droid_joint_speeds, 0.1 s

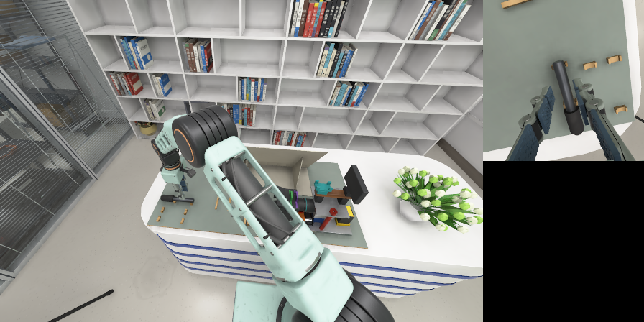R joints -46 59 2 72 -3 48 139, 446 455 99, 1 1 -100, -100 0 -1, 32. Torso joints 383. Base. Camera 0 144 786, 69 7 -72, 11 -99 0

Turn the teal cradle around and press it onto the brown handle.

[0.27, -0.53, 0.01, 0.75, 0.04, -0.21, -0.27, 0.75, 0.000, 0.000, 0.000, 0.00]
